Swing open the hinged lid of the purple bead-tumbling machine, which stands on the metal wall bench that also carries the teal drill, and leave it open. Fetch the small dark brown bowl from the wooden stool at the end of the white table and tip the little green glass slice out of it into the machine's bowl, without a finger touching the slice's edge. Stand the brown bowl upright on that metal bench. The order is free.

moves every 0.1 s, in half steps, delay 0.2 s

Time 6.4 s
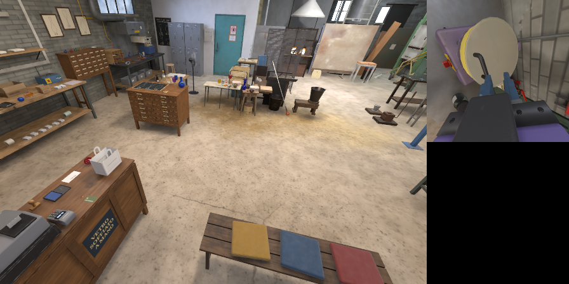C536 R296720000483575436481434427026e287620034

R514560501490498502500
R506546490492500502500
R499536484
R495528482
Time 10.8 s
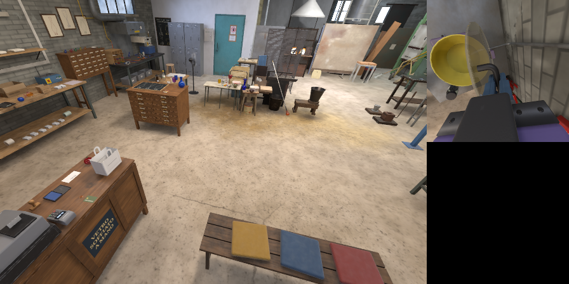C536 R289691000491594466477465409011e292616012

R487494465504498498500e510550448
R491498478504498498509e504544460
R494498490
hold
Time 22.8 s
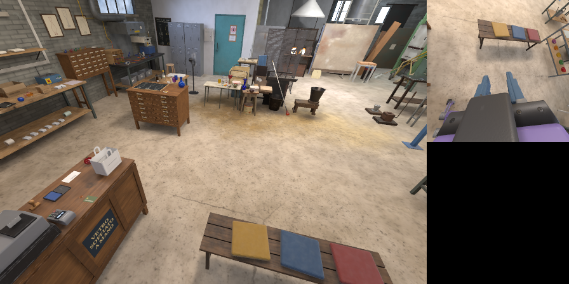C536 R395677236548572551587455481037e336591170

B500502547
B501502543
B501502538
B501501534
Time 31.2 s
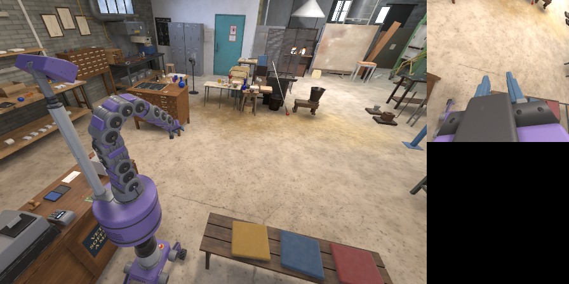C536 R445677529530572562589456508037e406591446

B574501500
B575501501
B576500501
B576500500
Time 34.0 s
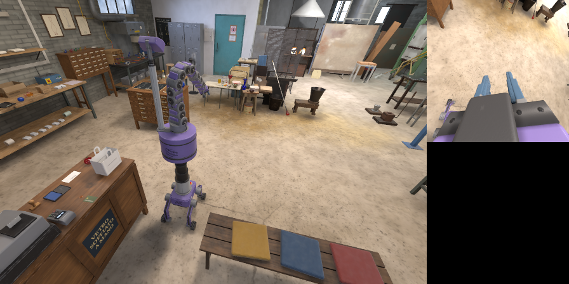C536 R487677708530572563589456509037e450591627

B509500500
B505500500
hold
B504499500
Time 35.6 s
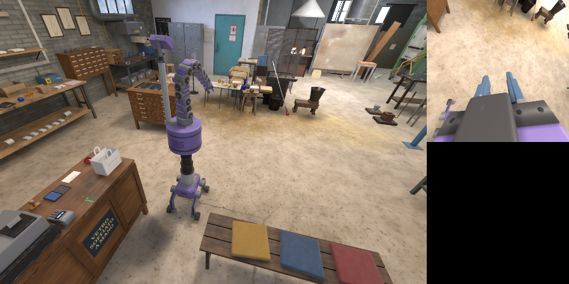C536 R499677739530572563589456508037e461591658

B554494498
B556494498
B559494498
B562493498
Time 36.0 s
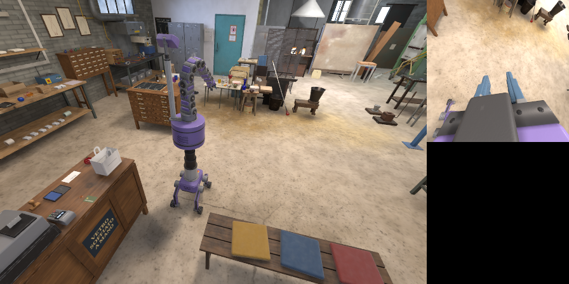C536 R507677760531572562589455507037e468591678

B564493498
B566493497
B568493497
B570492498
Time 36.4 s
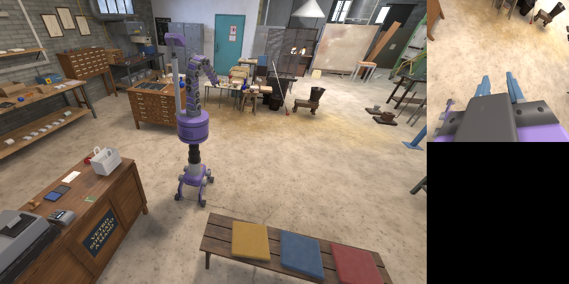C536 R517677786531572562589456507037e478591703

B571492498
B572492497
B574492497
B574492497
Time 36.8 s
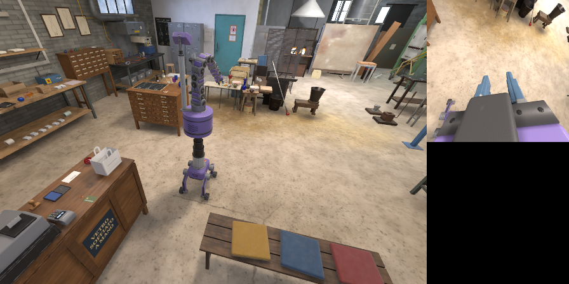C536 R529677814532572562589456506037e489591731

B575492497
B575492497
B576492498
B575492498
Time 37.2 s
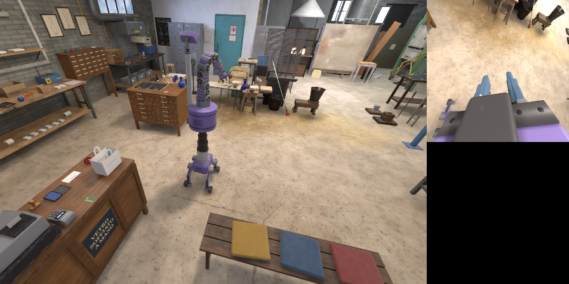C536 R542677844532572562589456505037e501591761

B575492497
B574492497
B573492497
B573492497
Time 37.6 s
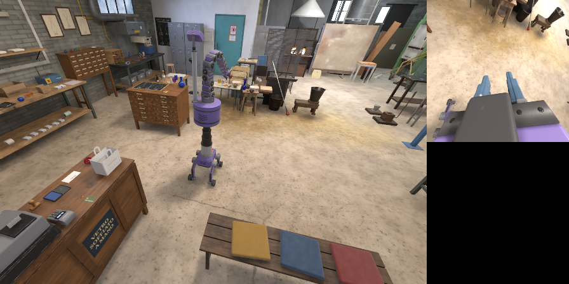C536 R555677874533572561589456505037e514591792

B571492498
B569493498
B568493497
B566493497
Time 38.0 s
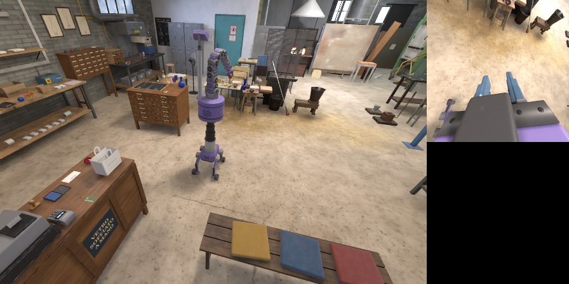C536 R568678903533572561590456504037e526591821

B563493498
B561493498
B559494498
B557494498
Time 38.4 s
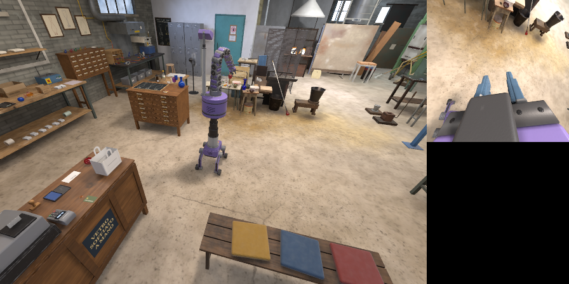C536 R580677928533572561590456503037e537591848

B553494498
B550494498
B546495498
B543496499
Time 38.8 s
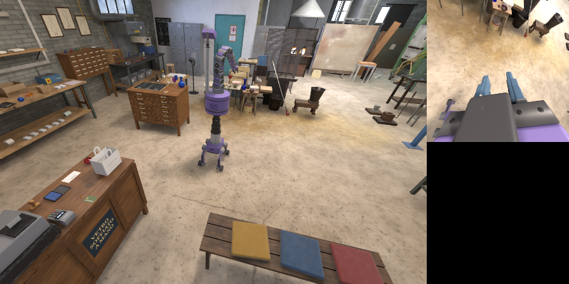C536 R590678950534572561590456503037e547591870

B540496499
B536496499
B532497499
B528497499
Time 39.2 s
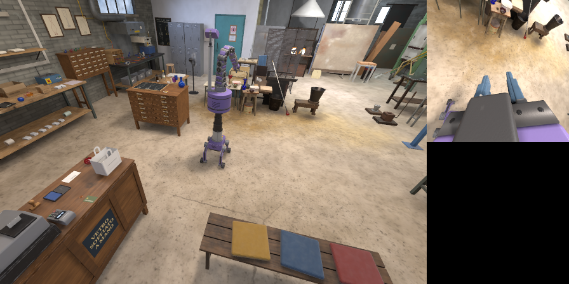C536 R598677967534572560590456502037e555591888

B524497499
B520498499
B516498499
B512499499
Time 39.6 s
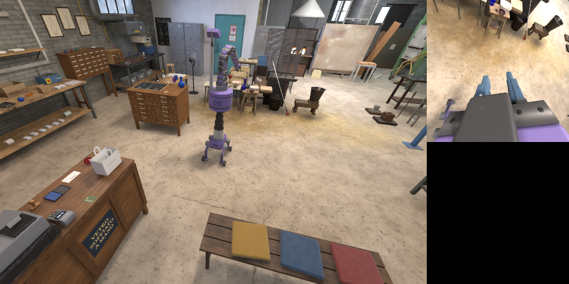C536 R603677977534572560590456502037e560591899

B508499500
hold
B502500500
B505500499
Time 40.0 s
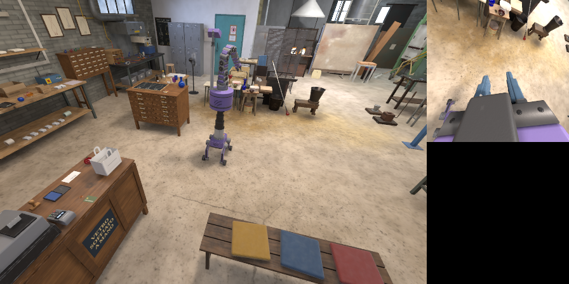C536 R605677982534572560590456502037e563591904

B509499499
B513498500
B518498500
B522498499
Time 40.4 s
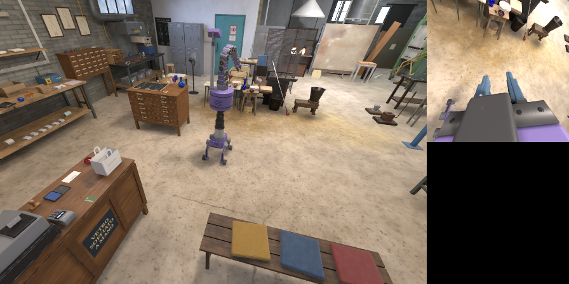C536 R606677984534572560590456502037e564591907

B526497499
B530497499
B534496499
B538496499
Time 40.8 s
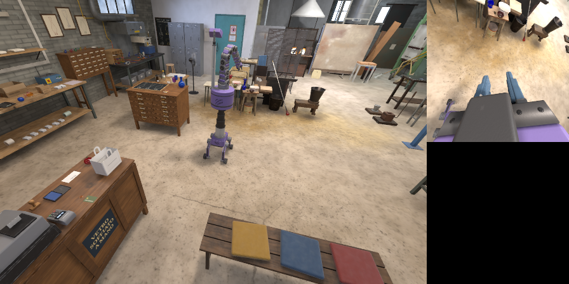C536 R611677993535572560590455502037e567591915

B541496499
B545495498
B548494498
B551494498
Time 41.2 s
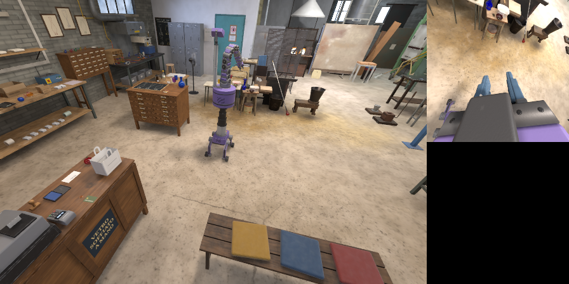C536 R618677999535572560590456501037e574591930

B554494498
B558494498
B560494498
B563493498
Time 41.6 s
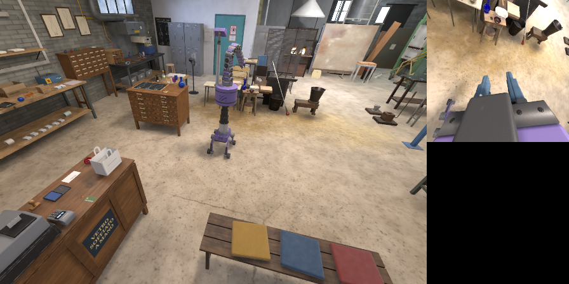C536 R628677999535572560590456501037e584591950

B565493498
B567493498
B568492498
B570492498
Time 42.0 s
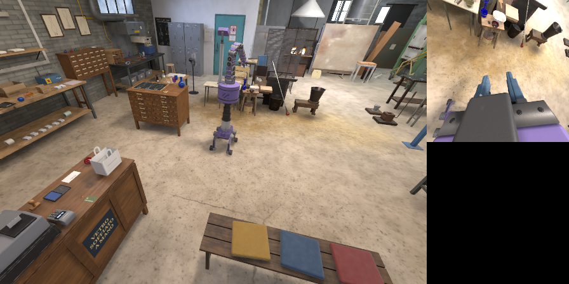C536 R641677999536572560590456500037e595591974

B572492497
B573492497
B574492497
B575492498
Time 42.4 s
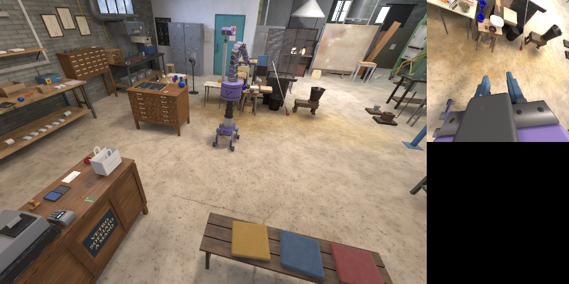C536 R655677999536572559590456500037e608591999

B575492498
B575492497
B575492497
B575491498
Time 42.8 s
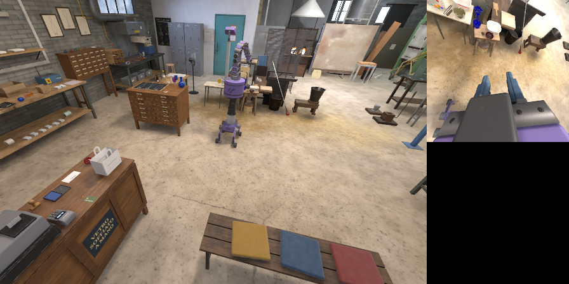C536 R670677999536572559590456499037e623591999

B575491498
B574492497
B573492497
B572492498
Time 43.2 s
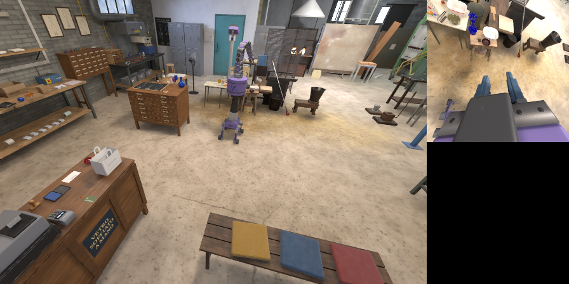C536 R685677999537572559590456498037e638591999

B570493498
B569493497
B566493497
B564493498
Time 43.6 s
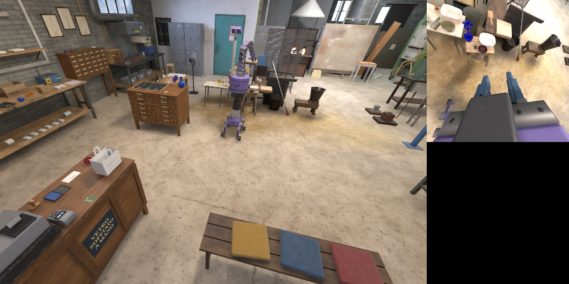C536 R700677999537572559590456498037e652591999

B562493498
B560493498
B557493498
B554494498
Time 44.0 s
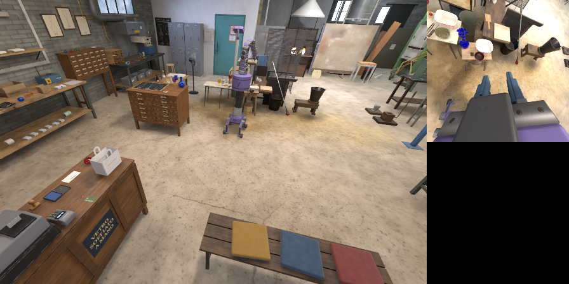C536 R713677999538572558590456497037e665591999

B552495498
B548495499
B544495499
B540495499
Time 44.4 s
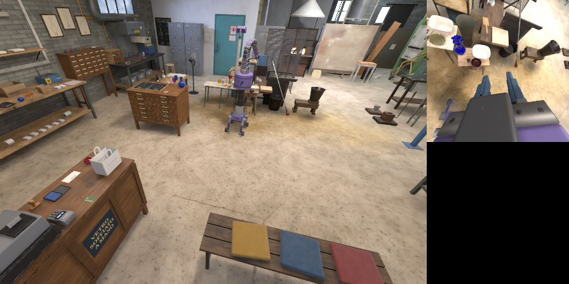C536 R725677999538572558590456496037e676591999

B537496499
B534497499
B530497499
B526497499
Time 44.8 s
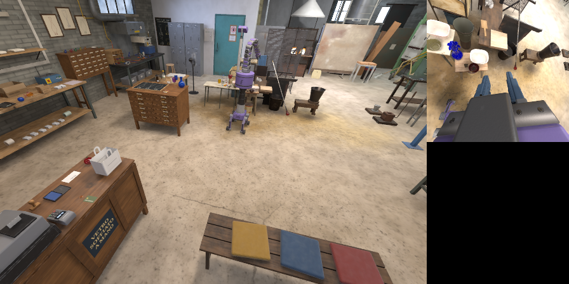C536 R733677999538572558590456496037e685591999

B521497499
B517498499
B513499499
B509499500
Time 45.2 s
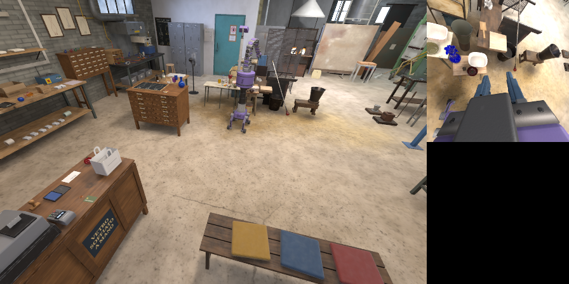C536 R738677999538572558590456496037e690591999

B505499500
hold
hold
hold
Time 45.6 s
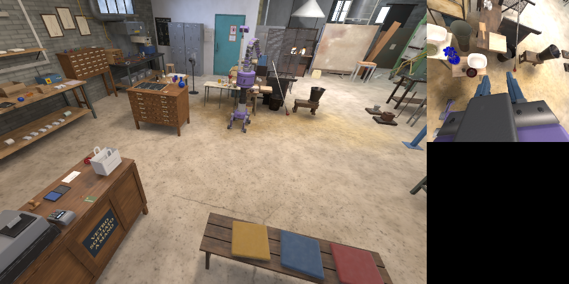C536 R740677999538572558589456496037e692591999

hold
hold
R499502498
R499512498e500516500
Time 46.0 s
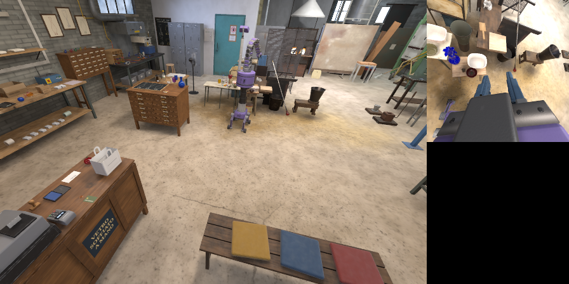C536 R740677999538572558589456496037e692591999

R499524498e499530498
R498534496e499540498
R498542496e501542502
R499550498e501546508
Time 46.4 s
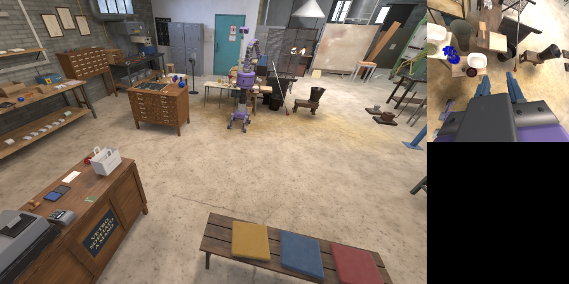C536 R740682999538572558590456496037e692594999

R499548498e501546508
R499542498e501544502
R498538496e499542498
R498540496e500542500
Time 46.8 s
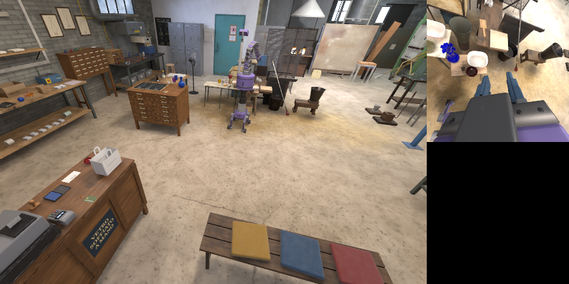C536 R740693999538572558590456496037e692604999

R499540498e501542502
R499540498e501542502
R499538498e500542500
R498536496e499542498
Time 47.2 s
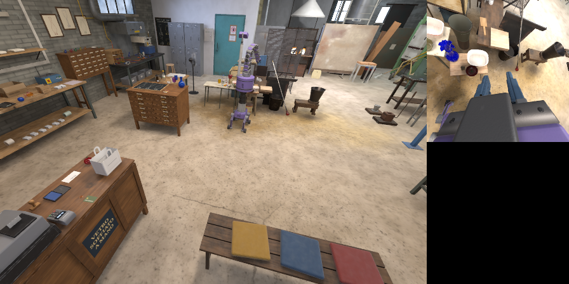C536 R740702999538572558589456496037e692613999

R498540496e500544500
R499542498e501544502
R499542498e501542502
R499538498e500540500
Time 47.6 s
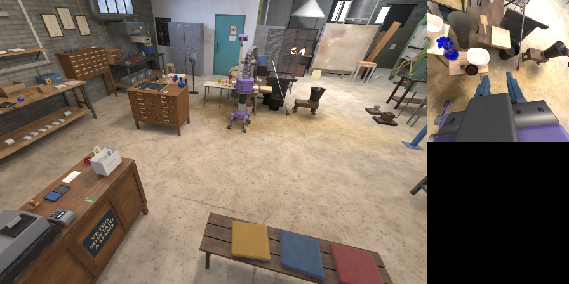C536 R740711999538572558589456496037e692622999

R499534498e499540498
R499538498e499542498
R499538498e500542500
R499534498e499540498
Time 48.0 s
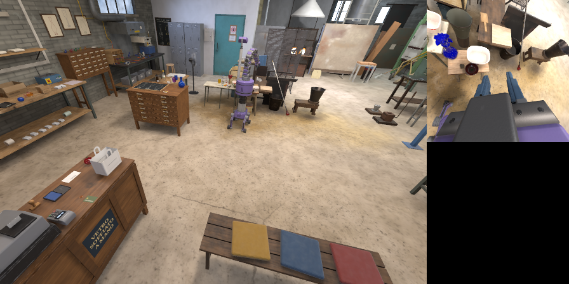C536 R740720999538572558590456496037e692631999

R499524498e500534494
R498512496e500520494
hold
hold
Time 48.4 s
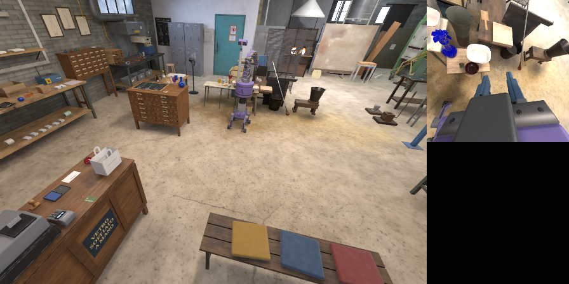C536 R740727999538572558589456496037e692640999

hold
hold
hold
R501530508504506505497
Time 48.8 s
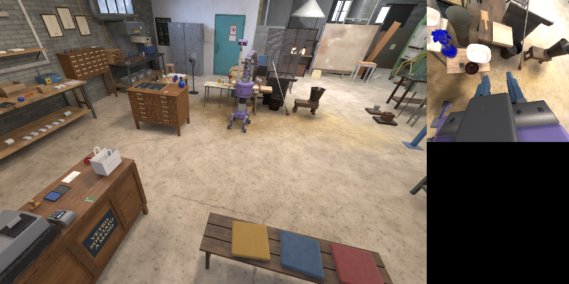C536 R740727999538572558589456496037e692641999

R503562518509512511500
R503586524510514515497
R502592525511516517497
R501598523511518517500
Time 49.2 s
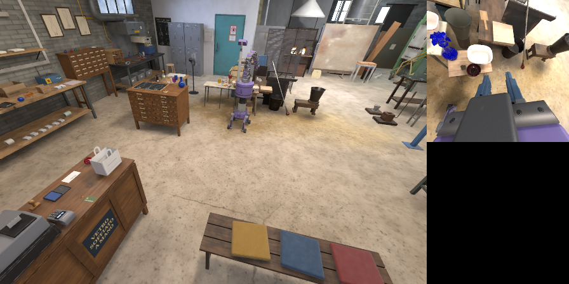C536 R741736999538572558591461489034e694644999

R503596524513518516500
R503596523513518516500
R503596523514518518500
R503598523512518519500
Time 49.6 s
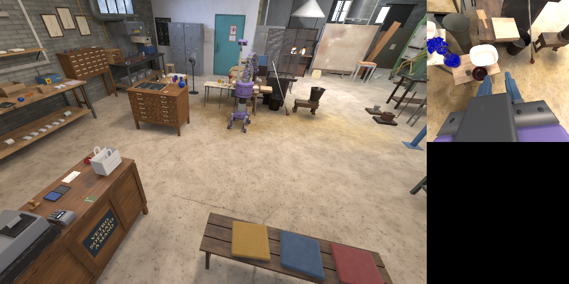C536 R741758999536572559593474474031e701656999

R502600521511520517500
R500596522513520516500
R499596520514518518500
R500598517512518519500
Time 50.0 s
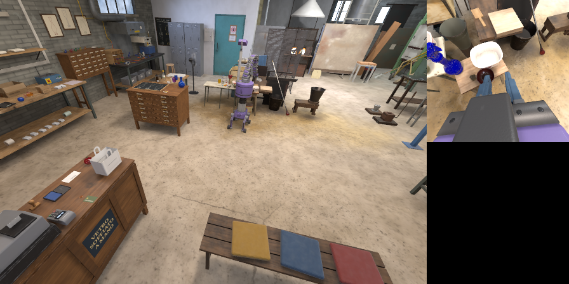C536 R742780999535572560591489460031e711674999

R500598517512518519500
R498598516511518517500
R495598515511518517500
R496598517512518519500
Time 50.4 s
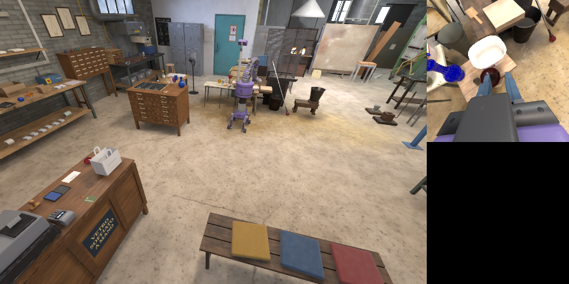C536 R742802999533572561585506447031e722694999

R495598515512518519500
R494598513512520519500
R494596513512520519500
R496588510511516517500
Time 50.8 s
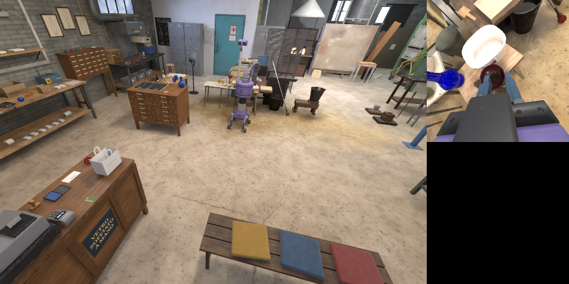C536 R741824999532571562575521437031e730718999

R496574506508514514500
R500538504
R497512499
hold
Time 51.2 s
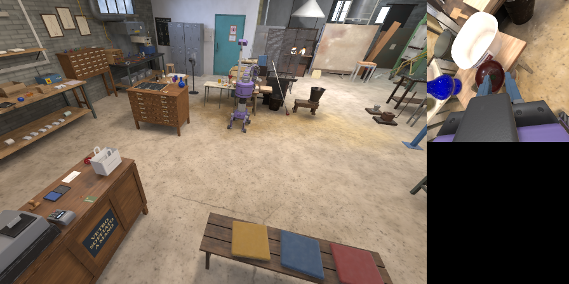C536 R740842999531571563564534431031e731737999

hold
hold
hold
R498496501
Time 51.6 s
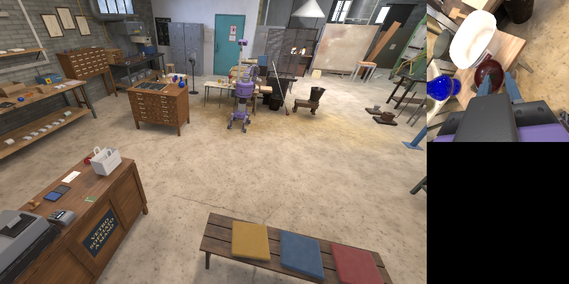C536 R740842999531571563564534431031e731739999

R499496503
hold
R500498500
hold
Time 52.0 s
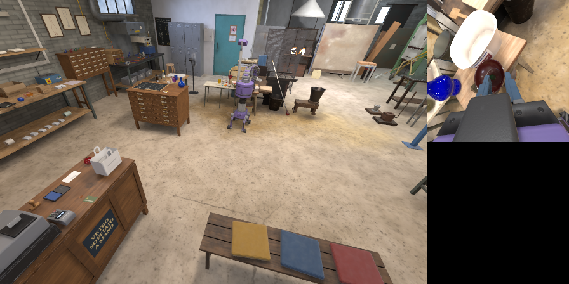C536 R740842999531571563564534431031e730739999

hold
R506522510
R513548521
R515554526
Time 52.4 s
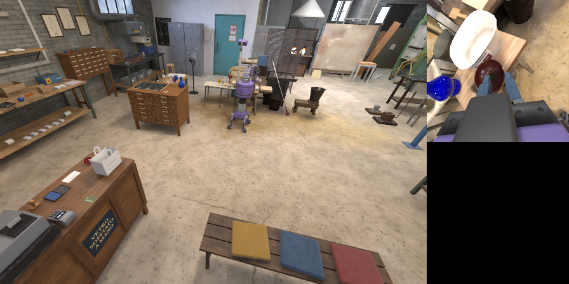C536 R741843999531571563564534431031e730739999

R511550521500500500497
R511542521
R505540517
R506532519
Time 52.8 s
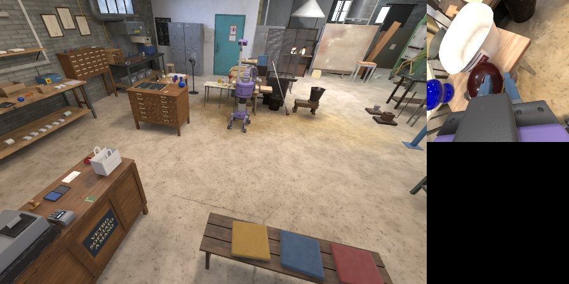C536 R744855999531571564564534431028e727749999

R503528518
R502518510
hold
hold
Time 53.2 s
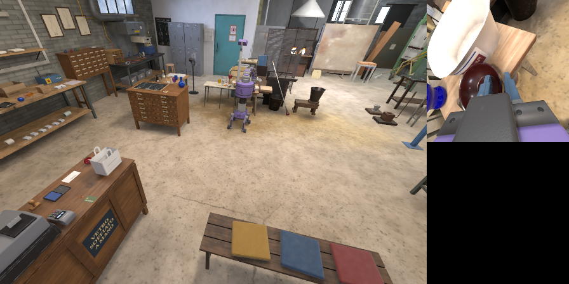C536 R745862999531571563564534431028e723757999

R499496498500500500471
hold
hold
hold
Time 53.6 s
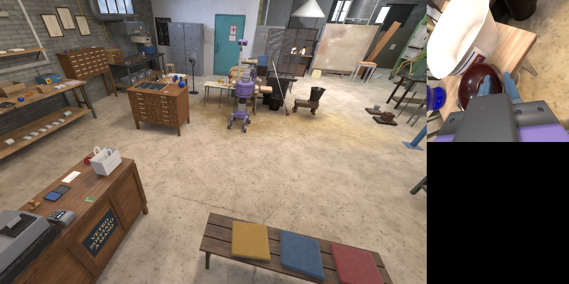C536 R745862999531571563564534431024e722758999

hold
hold
hold
hold
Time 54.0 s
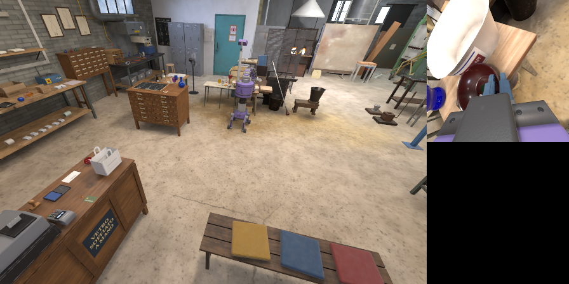C536 R745862999531571563564534431011e722758999

hold
hold
R501496497
hold
